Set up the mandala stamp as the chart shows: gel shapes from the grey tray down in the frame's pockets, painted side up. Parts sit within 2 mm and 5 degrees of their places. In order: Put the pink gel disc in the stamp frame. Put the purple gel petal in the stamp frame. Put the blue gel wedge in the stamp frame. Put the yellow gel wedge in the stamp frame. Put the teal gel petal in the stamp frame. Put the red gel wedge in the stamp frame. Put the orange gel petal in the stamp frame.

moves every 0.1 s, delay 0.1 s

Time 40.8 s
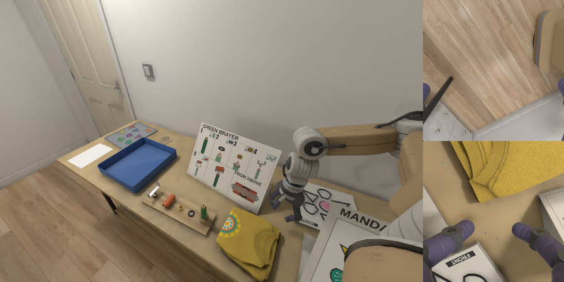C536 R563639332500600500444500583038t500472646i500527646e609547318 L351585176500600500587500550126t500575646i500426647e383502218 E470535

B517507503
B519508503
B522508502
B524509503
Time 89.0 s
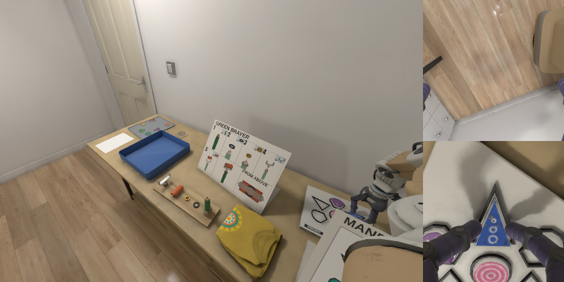C536 R651660341500600500495500400023t500480646i500519646e618555306 L351585176500600500587500550126t500575646i500426647e384502218 E470535

R500500499
hold
Rt500505499
R500499499t500507498i500492498
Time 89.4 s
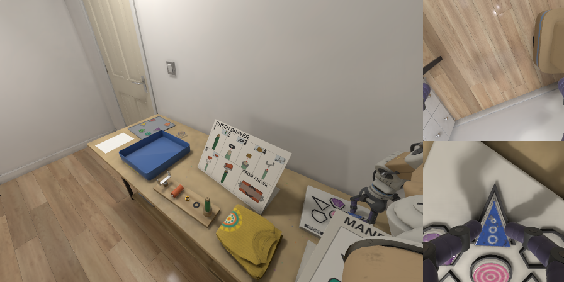C536 R651661341500600500495500400023t500480646i500519646e618556307 L352585176500600500587500550126t500575646i500426647e384502218 E470535

R501498499500500500500t500508498i500491498
Rt500508497i500490497
Rt500505498i500493498
R500500499t500503499i500494499
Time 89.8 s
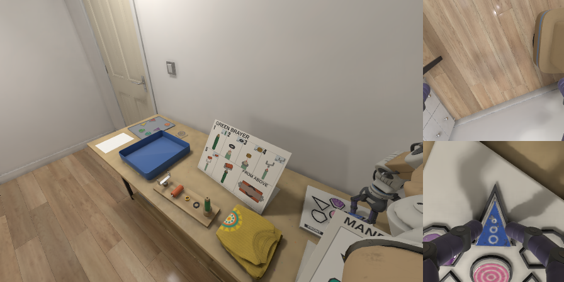C536 R651661341500600500495500400022t500481646i500519646e618556306 L351585176500600500587500550126t500575646i500426647e384502218 E470535

hold
Rt500505499
Rt500506498i500493498
Rt500507498i500492498
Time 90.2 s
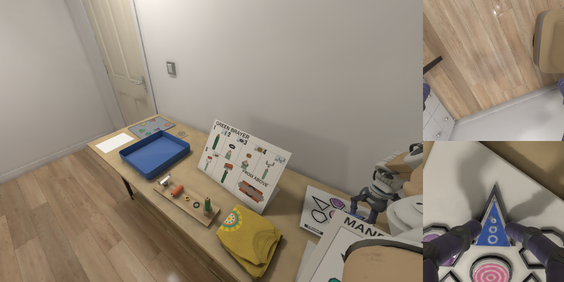C536 R651661341500600500495500400023t500480646i500519646e618556307 L352585176500600500587500550126t500575646i500426647e384502218 E470535

R500500499500500500500t500506498i500493498
Rt500502500i500498500
Rt500499500i500501500
Rt500497500i500504500
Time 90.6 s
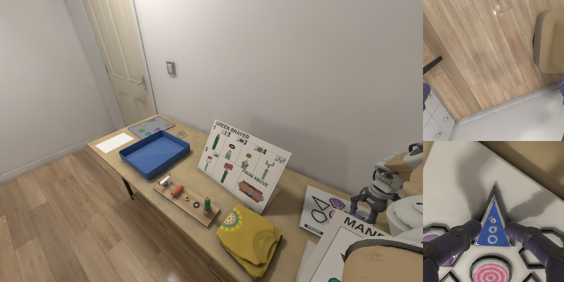C536 R651661341500600500494500400023t500479647i500519646e617556307 L352585176500600500587500550126t500575646i500426647e384502218 E470535

Rt500495499i500506500
Rt500493499i500509501
Rt500495499i500509501
Rt500498500i500504501
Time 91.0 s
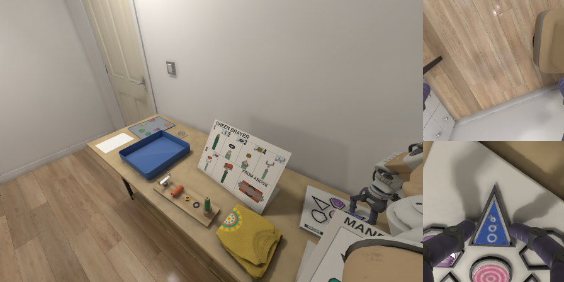C536 R651661341500600500495500400036t500473646i500525646e617556307 L352585176500600500587500550126t500575646i500426647e384502218 E470535

R500497499
R500492500i500499500
R499485500500502500500t500501500
R491478500500510500500
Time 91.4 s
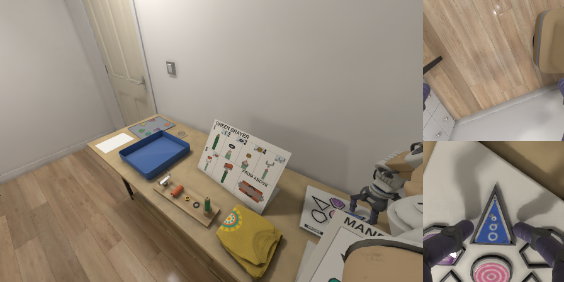C536 R651659341500600500494500400039t500472646i500528647e618555306 L351585176500600500587500550126t500575646i500426647e384502218 E470535

R481475501500519500500
R468480504500529500500
R458487505499537500500
R451492507499540500500
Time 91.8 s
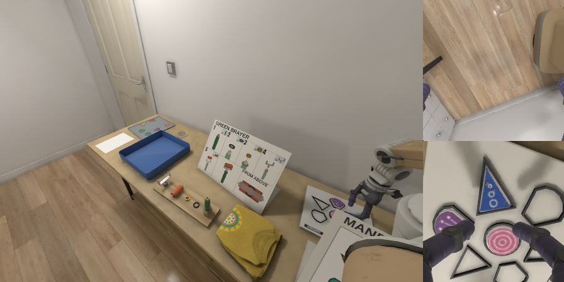C536 R642652343500600501464501407038t500473646i500527647e622549302 L351585176500600500587500550126t500575646i500426647e384502218 E470535

R451494507500540500500
R451494506500541501500
R451493505500542501500
R451493503500541501500
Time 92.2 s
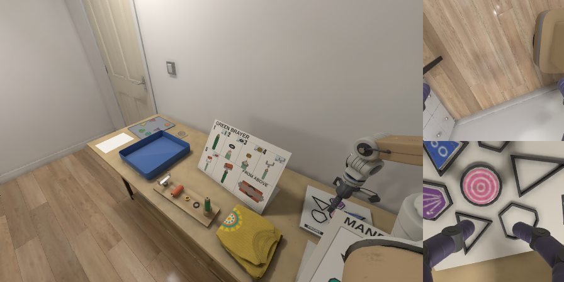C536 R622649345500600500418500442038t500473646i500527647e622547301 L352585176500600500587500550126t500575646i500426647e384502218 E470535

R450493502500541500500
R450492500499541501500
R451491498499540501500
R451490494500535501500
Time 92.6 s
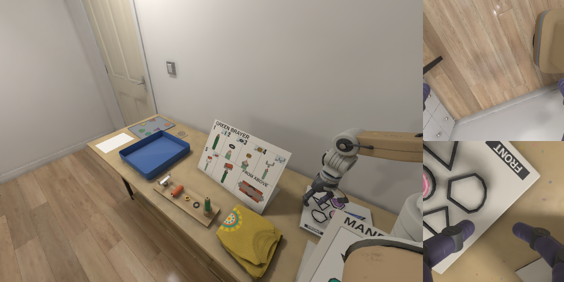C536 R601647346500600500400500496038t500473646i500527647e620548304 L352585176500600500587500550126t500575646i500426647e384502218 E470535

R453489490500527500500
R456488485500516500500
R458487481
R461486476
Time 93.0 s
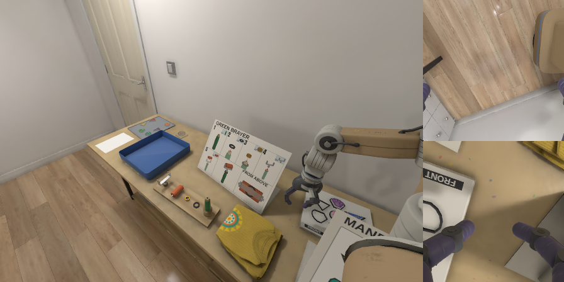C536 R583642342501600500404501528038t500473646i500527647e617548309 L352585176500600500587500550126t500575646i500426647e384502218 E470535

R465485475e492497511
R473487478499500501500e492496510
R481491483
R490495490
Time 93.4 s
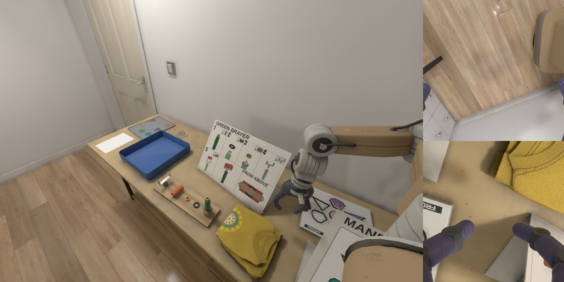C536 R570637333500600500404500528038t500473646i500527647e614548313 L352586176500600500587500550126t500575646i500426647e384502218 E470535

hold
hold
hold
hold
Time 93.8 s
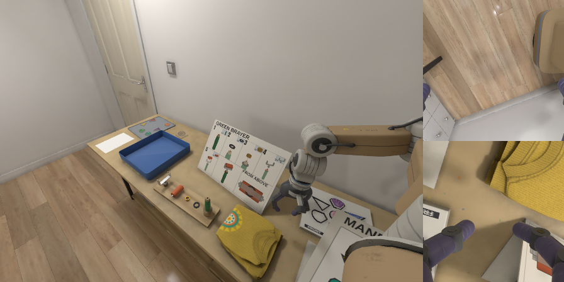C536 R568637332500600500404500528038t500473646i500527647e613548314 L352586176500600500587500550126t500575646i500426647e384502218 E470535

hold
R502500499
hold
R501499499
hold
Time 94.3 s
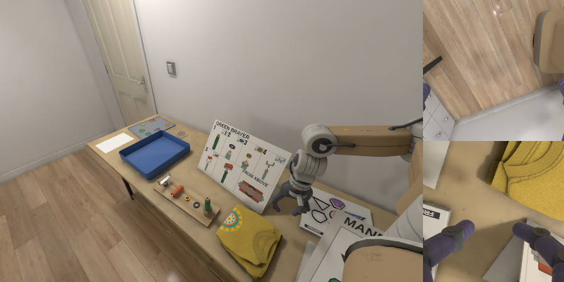C536 R568637332500600500404500528038t500473646i500527647e613548313 L352586176500600500587500550126t500575646i500426647e384502218 E470535

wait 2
B502500500
B505501501
L500499500 B507502501
B510502501
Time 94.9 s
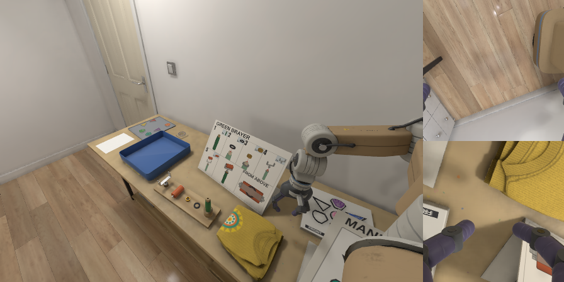C536 R568637332500600500404500528038t500473646i500527647e613548313 L351586176500600500587500550126t500575646i500426647e384502218 E470535

B513503502
B515504503
B518504503
B520504503
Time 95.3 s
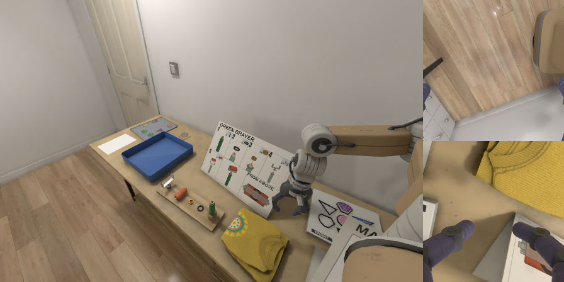C536 R568637332500600500404500528038t500473646i500527647e614548313 L351586176500600500587500550126t500575646i500426647e384502217 E470535

B522505503
B525506503
B528506504
B530506505
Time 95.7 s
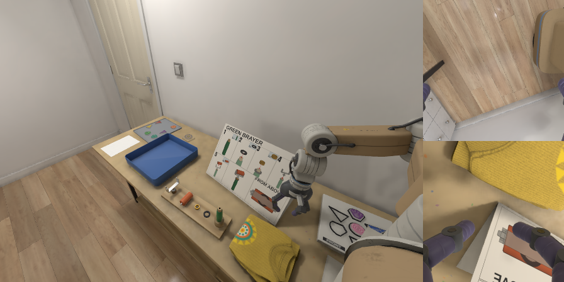C536 R568637332500600500404500528038t500473646i500527647e613548314 L351586176500600500587500550126t500575646i500426647e384502218 E470535

B532507505
B534508505
B537508505
B539509506
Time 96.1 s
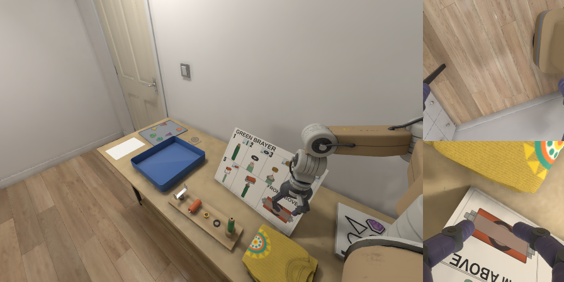C536 R568637332500600500404500528038t500473646i500527647e614548312 L351586176500600500587500550126t500575646i500426647e385502217 E470535

B540509506
B543510506
B544510506
B545510507
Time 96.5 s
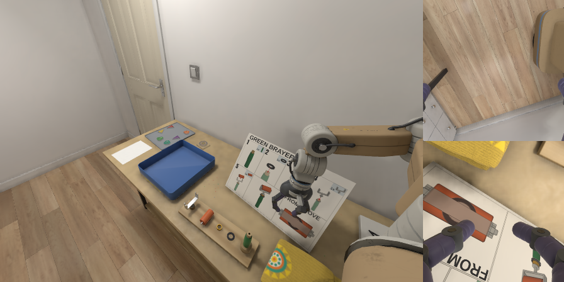C536 R568637332500600500404500528038t500473646i500527647e615548312 L351586176500600500587500550126t500575646i500426647e385502216 E470535

B547510507
B549511507
B549511507
B550512507
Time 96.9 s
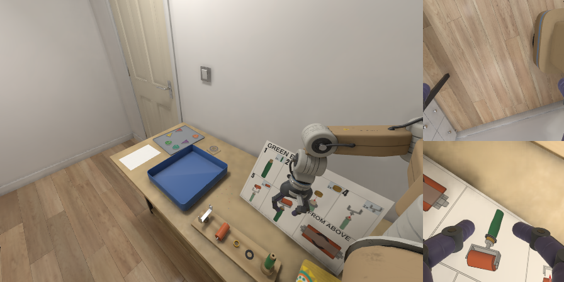C536 R568637332500600500404500528038t500473646i500527647e615548311 L352586176500600500587500550126t500575646i500426647e386502216 E470535

B552512508
B554512508
B553512508
B554512508
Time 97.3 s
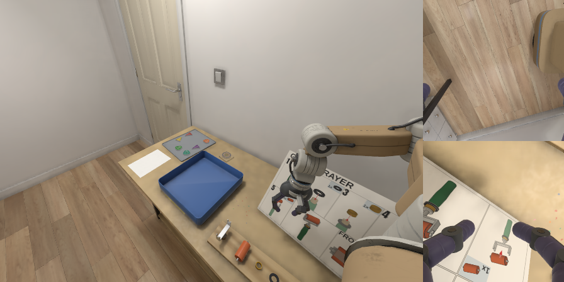C536 R568637332500600500404500528038t500473646i500527647e615548311 L352586176500600500587500550126t500575646i500426647e386502216 E470535

B556513508
B555513508
B557513508
B556512508
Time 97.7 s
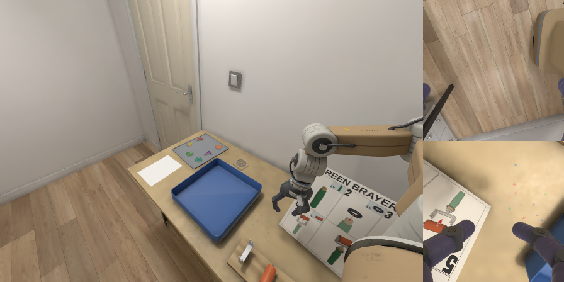C536 R568637332500600500404500528038t500473646i500527647e615548311 L352586176500600500587500550126t500575646i500426647e386502216 E470535

B557513509
B557513509
B557513508
B557513508
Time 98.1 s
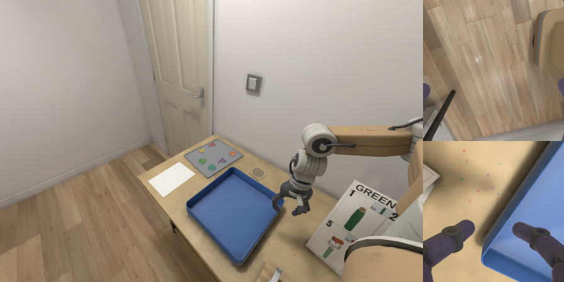C536 R568637332500600500404500528038t500473646i500527647e615548311 L352586176500600500587500550126t500575646i500426647e386502216 E470535

B556513508
B554512508
B554512508
B556513508
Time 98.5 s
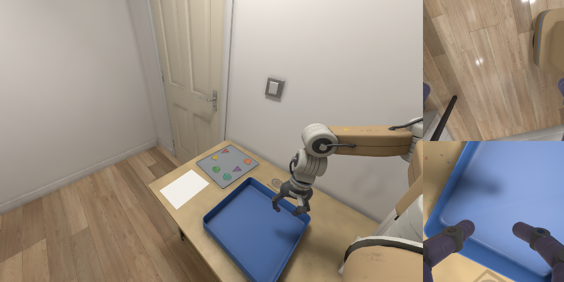C536 R568637332500600500404500528038t500473646i500527647e615548311 L352586176500600500587500550126t500575646i500426647e386502216 E470535

B554512508
B552512508
B550512508
B551512508
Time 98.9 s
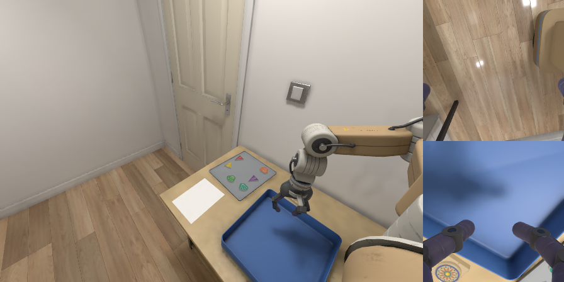C536 R568637331500600500404500528038t500473646i500527647e615548311 L352586176500600500587500550126t500575646i500426647e386502216 E470535

B548511507
B547510507
B546510506
B545510506
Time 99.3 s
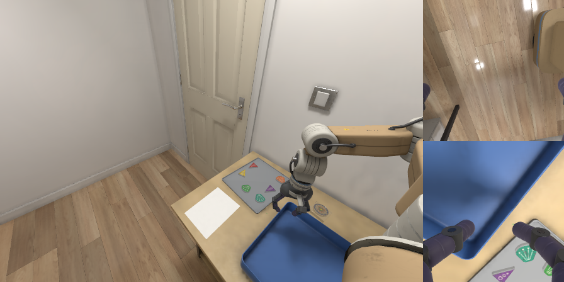C536 R568637332500600500404500528038t500473646i500527647e615548311 L352586176500600500587500550126t500575646i500426647e386502216 E470535

B544510506
B541509506
B540509506
B537508506
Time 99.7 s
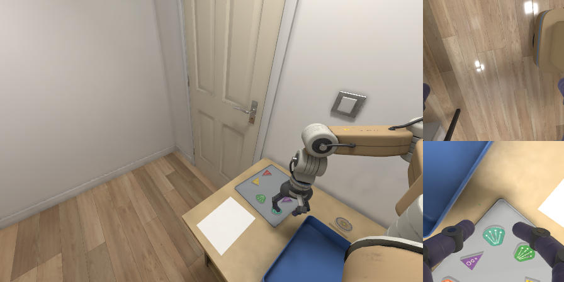C536 R568637332500600500404500528038t500473646i500527647e615548311 L352586176500600500587500550126t500575646i500426647e385502216 E470535

B535508505
B533508505
B531507505
B528506504
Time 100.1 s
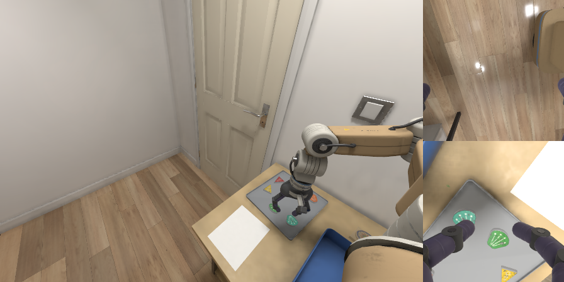C536 R568637332500600500404500528038t500473646i500527647e614548312 L352586176500600500587500550126t500575646i500426647e385502216 E470535

B527506504
B524506504
B522505503
B519504502
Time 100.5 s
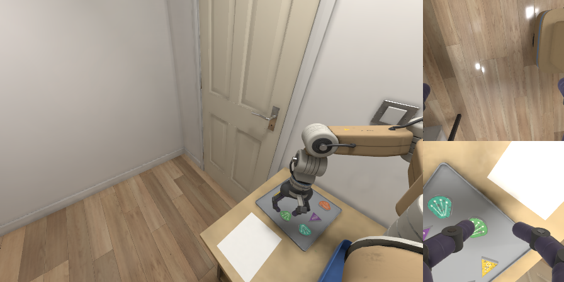C536 R568637331500600500404500528038t500473646i500527647e614548312 L352586176500600500587500550126t500575646i500426647e385502217 E470535

B517503502
B514503502
B511503502
B509502502
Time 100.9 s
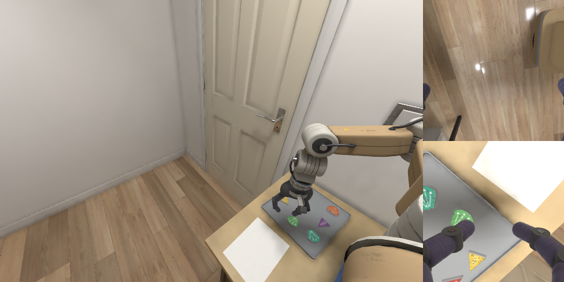C536 R568637331500600500404500528038t500473646i500527647e614548312 L352586176500600500587500550126t500575646i500426647e384502217 E470535

B506501501
B504501500
hold
hold
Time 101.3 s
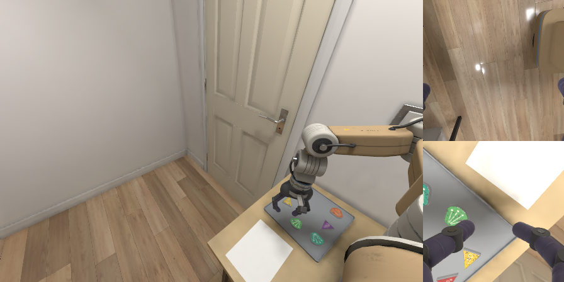C536 R568637332500600500404500528038t500473646i500527647e613548313 L352586176500600500587500550126t500575646i500426647e384502217 E470535

hold
R506503507500503500500
R512509515500506500500
R519515525500508500500
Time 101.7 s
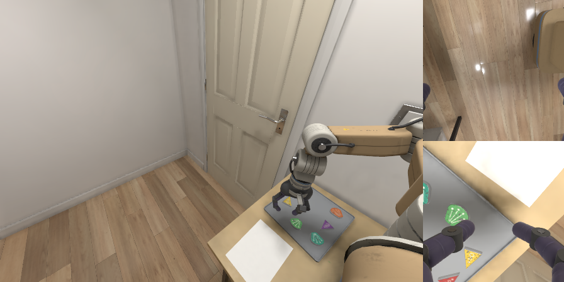C536 R569637333500600500404500529038t500473646i500527647e613548313 L352586176500600500587500550126t500575646i500426647e384502218 E470535

R525520533501510500500
R528523539501512500500
R529524539501512500500
R528524539501511500500
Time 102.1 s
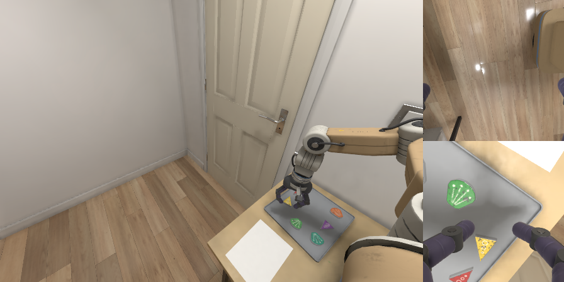C536 R579647347499600499410500544038t500473646i500527647e612550314 L352586176500600500587500550126t500575646i500426647e384502218 E470535

R527525537501511499500
R521523529501510499500
R514518520502507499500
R507510510502504500500
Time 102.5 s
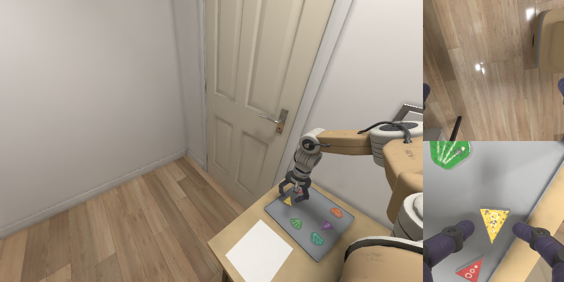C536 R589657361500600499418501557038t500473646i500527647e605554320 L352585176500600500587500550126t500575646i500426647e384502217 E470535

R503503503
hold
hold
hold
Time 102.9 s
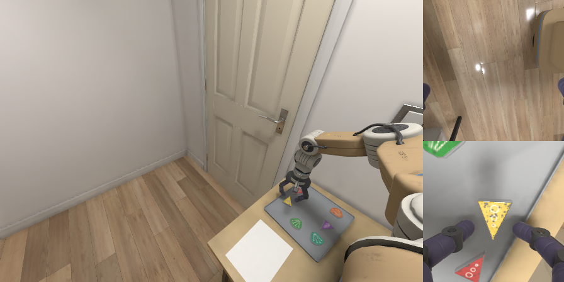C536 R590659363500600500419500559038t500473646i500527647e603556321 L352586176500600500587500550126t500575646i500426647e384502217 E470535

hold
R499498499
hold
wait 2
R500505499500501500500
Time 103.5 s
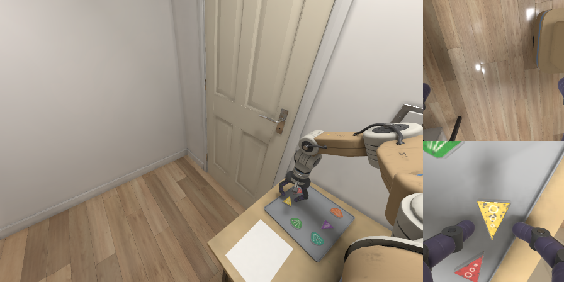C536 R590659363500600500419500559038t500473646i500527647e603556321 L352586176500600500587500550126t500575646i500426647e384502217 E470535

R500510499
R501512499
R501511499
R501509498
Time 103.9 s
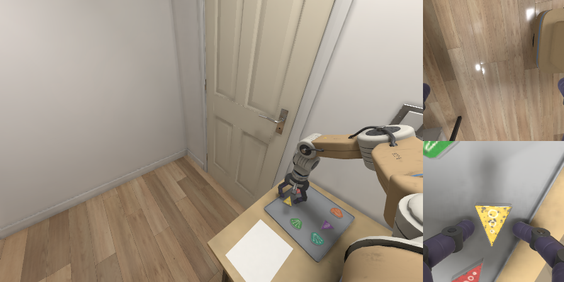C536 R590663363500600500419500559038t500473646i500527647e602558322 L352586176500600500587500550126t500575646i500426647e384502217 E470535

R499505499
R500502499
hold
hold
Rt500505500i500496500
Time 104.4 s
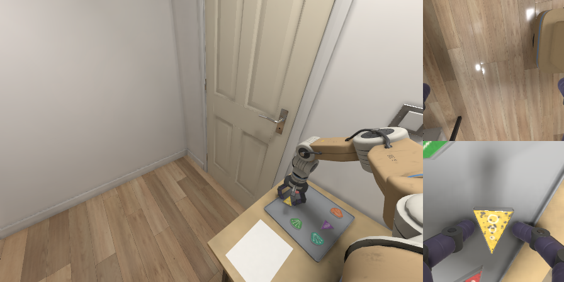C536 R590665363500600500419500559038t500473646i500527646e601560322 L352586176500600500587500550126t500575646i500426647e384502218 E470535

hold
Rt500505500
Rt500505500i500495500
Rt500505500
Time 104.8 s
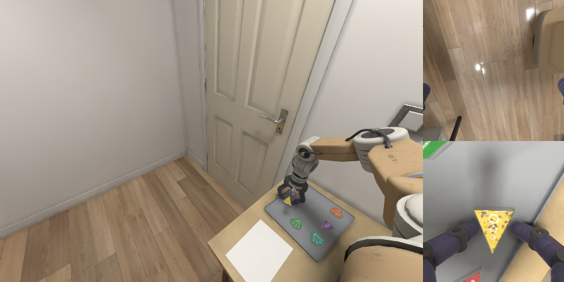C536 R590665363500600500419500559031t500478646i500526647e601560322 L352586176500600500587500550126t500575646i500426647e384502217 E470535

Rt500505500i500499500
Rt500505500i500501500
Rt500502500
Rt500502499i500494499
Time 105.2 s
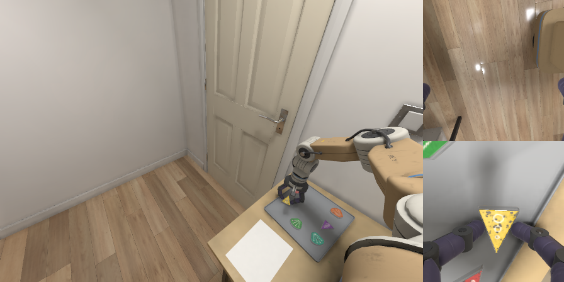C536 R590665363500600500419500559027t500483646i500526647e601560322 L352586176500600500587500550126t500575646i500426647e384502218 E470535

Rt500505497i500488497
Rt500508497i500484496
Ri500486496
hold
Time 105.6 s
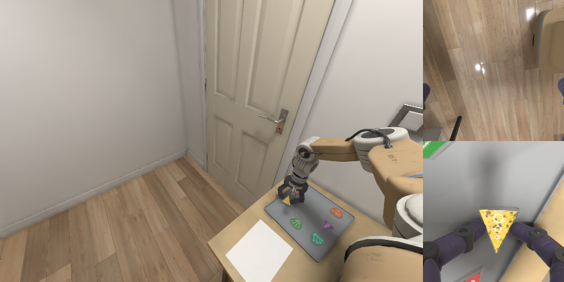C536 R590665363500600500419500559023t500485645i500524646e601560322 L352586176500600500587500550126t500575646i500426647e384502217 E470535

hold
R501493499t500507497
R500485499
R498473497500498500500t500506498i500490498
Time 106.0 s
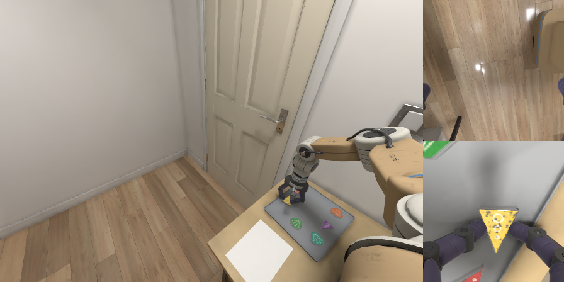C536 R590664363500600500419500559022t500485645i500523646e601559322 L352586176500600500587500550126t500575646i500426647e384502217 E470535

R495465493500495500500t500503499i500494499
R489464483500493499500e515480492
R480466473499491500500t500504499i500493498
R474472466499490500500t500505498i500491497
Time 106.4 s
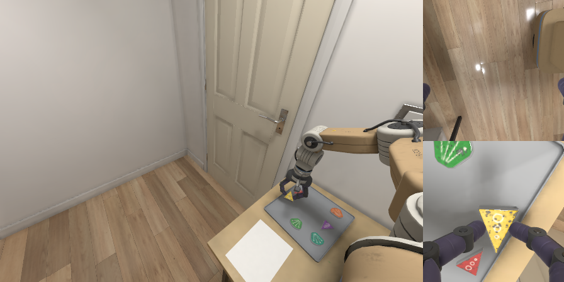C536 R587651358501600501415500553023t500484646i500524647e607553319 L352585176500600500587500550126t500575646i500426647e384502217 E470535

R473477463499490500500t500507498i500490497
R473479462499490500500t500508497i500489497
R473479462499491500500i500488497
R472479462499490500500
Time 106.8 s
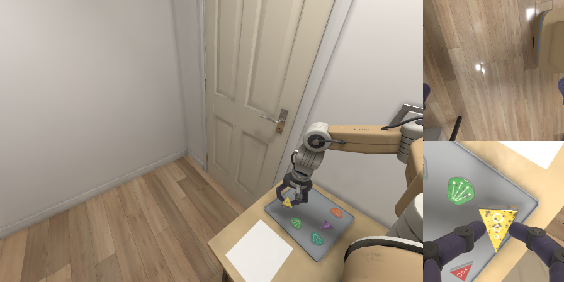C536 R576642344501600501409500541022t500484646i500523646e612549314 L352586176500600500587500550126t500575646i500426647e384502218 E470535

R474481464499490500500t500508497
R479485470499492500500
R484489478499494500500
R491493488
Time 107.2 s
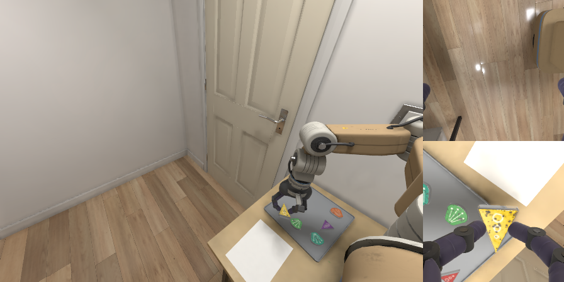C536 R566635331501600501404501529022t500484646i500523646e612548314 L352586176500600500587500550126t500575646i500426647e384502218 E470535

Rt500506498i500492498
R501499498499499501500t500503499i500495499
hold
hold
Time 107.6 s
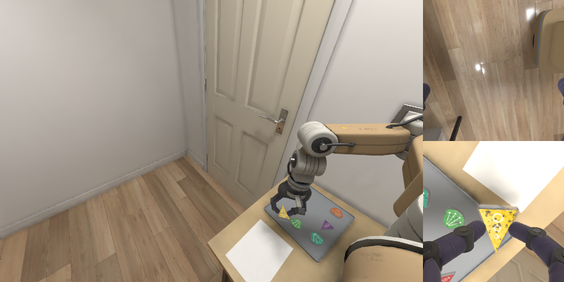C536 R565634329500600500404500527023t500484646i500523647e612547315 L352586176500600500587500550126t500575646i500426647e384502218 E470535

hold
B498500500
B494499499
B488498499
B483496498
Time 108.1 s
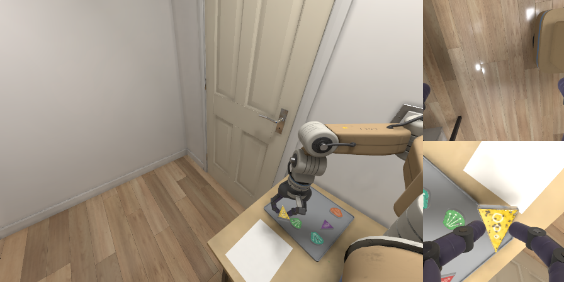C536 R565634329500600500404500527023t500484646i500523647e612547314 L352586176500600500587500550126t500575646i500426647e384502217 E470535

B478495497
B474495497
B469494497
B464493496
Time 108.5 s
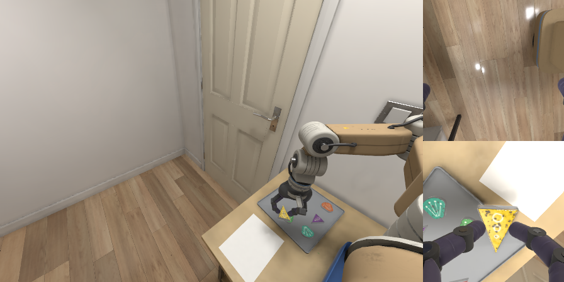C536 R565634329500600500404500527023t500484646i500523647e612547314 L352586176500600500587500550126t500575646i500426647e384502217 E470535

B460492495
R501499499 B456492495
B452491494
B446490494
